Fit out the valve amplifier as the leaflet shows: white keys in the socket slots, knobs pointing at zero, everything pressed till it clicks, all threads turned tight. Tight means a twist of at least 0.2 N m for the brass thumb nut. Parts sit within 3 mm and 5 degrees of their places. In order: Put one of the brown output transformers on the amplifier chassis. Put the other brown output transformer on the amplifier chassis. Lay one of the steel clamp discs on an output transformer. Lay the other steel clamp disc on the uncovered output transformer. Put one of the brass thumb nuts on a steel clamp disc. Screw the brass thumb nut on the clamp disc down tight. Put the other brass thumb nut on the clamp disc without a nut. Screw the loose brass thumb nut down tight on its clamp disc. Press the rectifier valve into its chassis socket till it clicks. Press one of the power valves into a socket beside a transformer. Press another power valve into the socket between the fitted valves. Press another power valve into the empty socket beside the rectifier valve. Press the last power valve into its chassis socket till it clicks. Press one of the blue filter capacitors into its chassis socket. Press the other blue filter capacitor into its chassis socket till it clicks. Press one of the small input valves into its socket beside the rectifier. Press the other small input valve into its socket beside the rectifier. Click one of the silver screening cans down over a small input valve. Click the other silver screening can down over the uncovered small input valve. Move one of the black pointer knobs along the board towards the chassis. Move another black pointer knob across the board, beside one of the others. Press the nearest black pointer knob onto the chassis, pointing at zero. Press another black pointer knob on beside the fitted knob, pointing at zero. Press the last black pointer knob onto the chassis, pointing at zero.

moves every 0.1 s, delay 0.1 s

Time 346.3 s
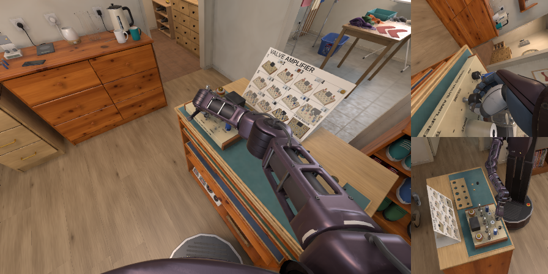C552 R502627386534593515458500591018t513523604i520552605m505554605r492536547l482535543e539573307 E505552

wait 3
R500500498
hold
hold
R500499499
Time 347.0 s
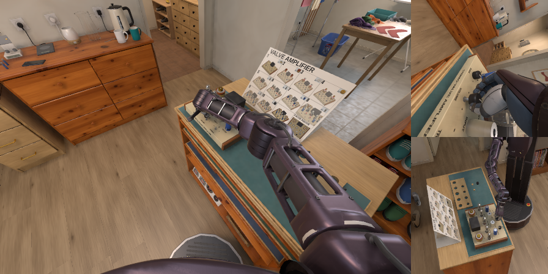C552 R503627386535593515458500591018t513523604i520552605m505554605r492536547l482535543e540574307 E505552

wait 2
R499500499501500501500
R499500499502500502500
R499500499503500503500
R499501499
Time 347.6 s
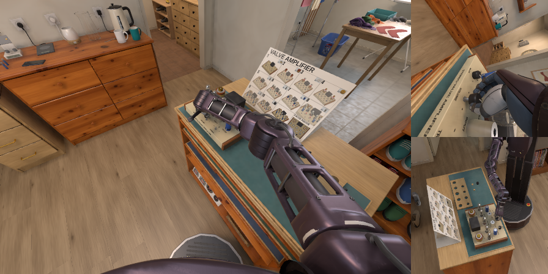C552 R503627386533593517459498591018t513523604i520552605m505554605r492536547l482535543e541574307 E505552

R499505499501500501500
R499508499
R499510499
R500510499
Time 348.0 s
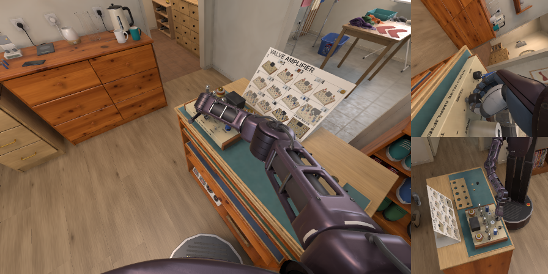C552 R502630386531593518459496591018t513523604i520552605m505554605r492536547l482535543e541576306 E505552

R499507499
R499502499501500500500
hold
R500500499
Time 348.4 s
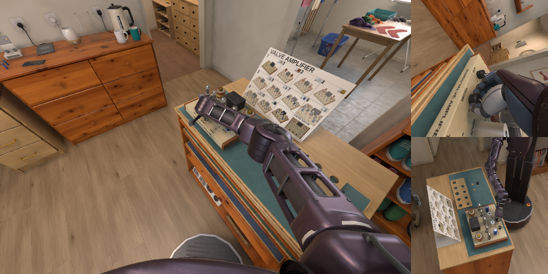C551 R502632386531593519459495591018t513523604i520552605m505554605r492536547l482535543e540577306 E505552

hold
Rt501522492i498490496m500487494
R499500499500499500500t503530487i498486494m499484492
R500502499
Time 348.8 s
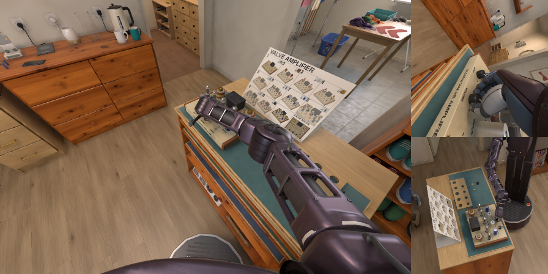C551 R502632386531593519458495591017t513523604i520552605m506553605r492536547l482535543e541577306 E505552

R501505499t503528489i498487496
R501508500
R502512500t503530487i497485495m501483492
R502514501
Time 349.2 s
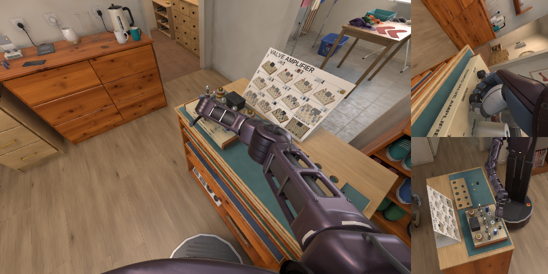C551 R502633387531593520458495590016t512524604i520551605m504553605r492536547l482535543e540578306 E505552

hold
Ri497486494m497484493
hold
hold
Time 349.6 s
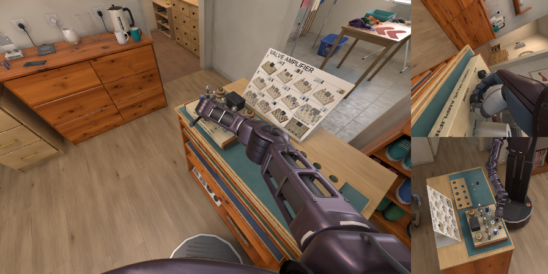C551 R502633387531593520458494590015t511524604i520550605m505553605r492536547l482535543e539578307 E505552

R502503500t505529488i498488495m501485493
R502496500t505525491i498490497m502487495
R501495500t505521493i498491497m501488495
Rt503520494
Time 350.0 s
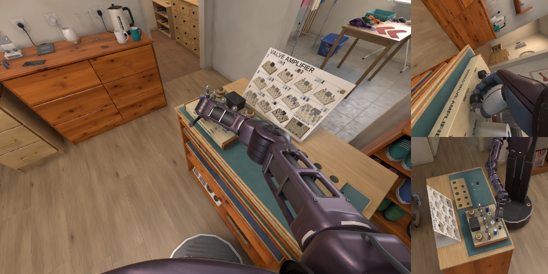C552 R502633386531593519458496591016t512524604i521551605m506553606r492536547l482535543e541577305 E505552

Rt502518494i498491497m499489495
Rt501517494i498492497
Rm499490495
R500498499500501500500t501516495i498493497
R500498499500503500500m499491496
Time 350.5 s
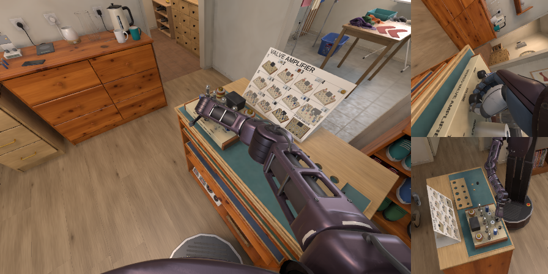C552 R502632385531593519458496590017t512523604i520551605m505553606r492536547l482535543e541577305 E505552

R500498499500505500500t501516496i499493498
R500498499500505500500t501515496
R500498500500505500500
R500498500501505500500
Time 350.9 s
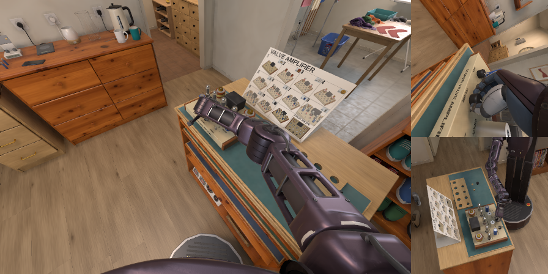C552 R502632386532593517463496593017t512523604i521551605m504553606r492536547l482535543e539577305 E505552

R500499499501506499500
R500499499500505499500
R500499500500505500500
R501499499500505500500
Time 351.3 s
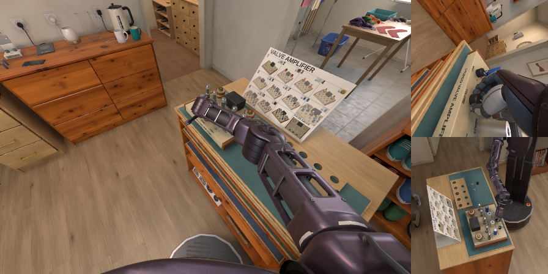C552 R502633386533593515470496595017t511523604i521551605m504553606r492536547l482535543e536577305 E505552

R500499499500504500500
hold
hold
Rt501512497i499496499m500493497
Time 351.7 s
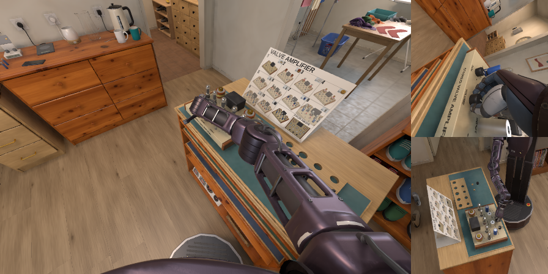C552 R502633386533593513474496596017t511523604i521551605m504553606r492536547l482535543e534577305 E505552

Rt500504499i500499499m500498499
Rt500499500i500501500m500501500
Rt500497500i500503500m500503500
Rt500495500i500505500m500505500
Rt501492500i500511500m500509500r500500501l500499501
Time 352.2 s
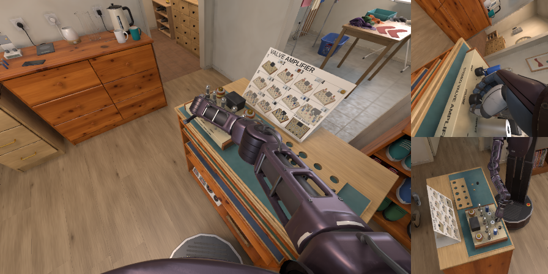C552 R502632386534593513474496596022t511520605i521553605m505556606r492536547l482535543e534577305 E505552

Rt501495500i499510500m500507500r500498505l500499504
Rt501498500i499506500m501504499r500499504
Rt501501500
Rr500498503
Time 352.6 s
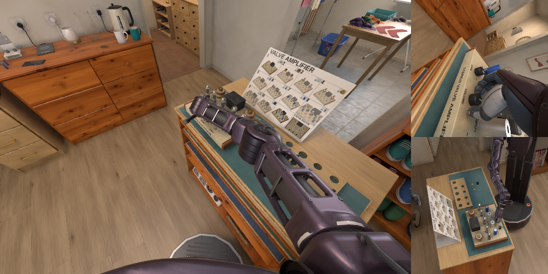C552 R502632386534593513474496596036t512515605i520563605m505563605r492535551l482534547e534577305 E505552

Rr500498503l500500501
Rl500500501
Rr500500501l500500501
Rr500501501l500500501
Rl500500501
Rr500501501
R500491499e504493503
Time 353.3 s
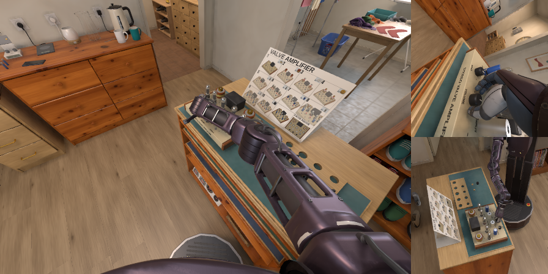C552 R502632386534593513474496596035t512516605i520563605m505563605r492533555l482534549e534577305 E505552

R500477499l501500501
R505468494500496500500t500499500i500501500
R512469484500490500500
R520478476500484499500l500499501
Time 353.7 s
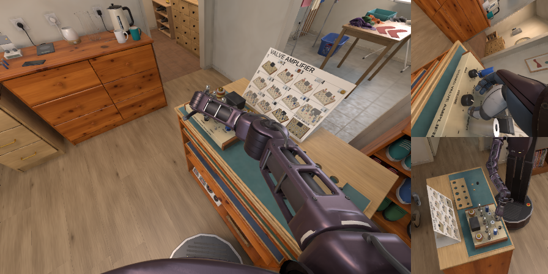C552 R504624384533593515470495595035t512515605i520563605m506563605r492534555l482534550e546573307 E505552

R524491471499481499500
R524500470499480500500
R524503469499479500500e553498484
R524504469499479500500
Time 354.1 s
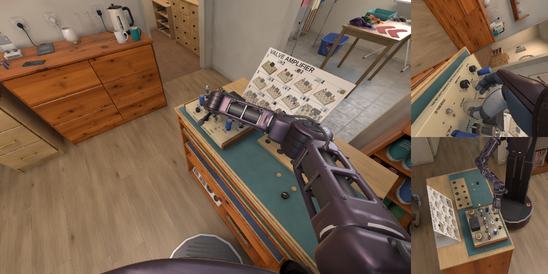C552 R512620374529593523446496584036t512515605i520564605m506563605r492534555l482533550e568573302 E505552

R524504469499480500500
R524505469499480499500
R523504470499479499500
R523503471499479500500
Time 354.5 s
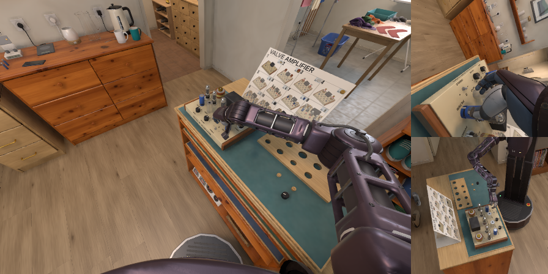C551 R522622362522593530425497566036t512515605i520564605m506563605r492534555l482533550e585571293 E505552

R524504471499479500500
R524504470499479500500
R524504470500480499500
R524503471500480499500
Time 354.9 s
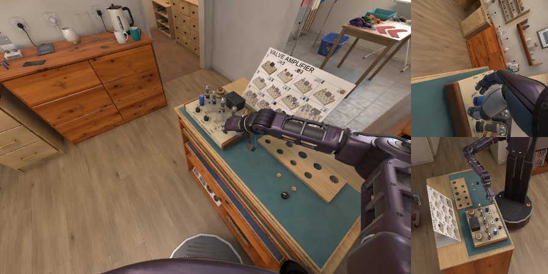C551 R532623350513593535409497541036t512515605i520564605m506563605r492534555l482533550e598566283 E505552

R524504471499479500500
R525504471499479500500
R524504471500479500500
R524504471500479499500
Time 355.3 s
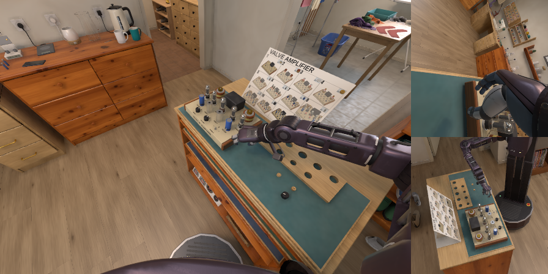C551 R542625338503593537401498513036t512515605i520564605m506563605r492534555l482533550e606563273 E505552

R524504471500479499500
R524503471500479500500
R524503472500479500500
R524504472500479500500
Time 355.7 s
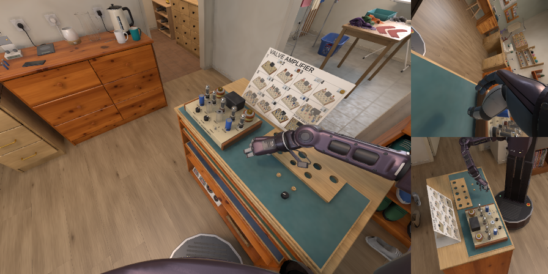C551 R551626327493593537401499484036t512515605i520564605m506563605r492534555l482533550e611563264 E505552

R524504472500479500500
R524504472500480499500
R524504472499480499500
R524504472499480499500
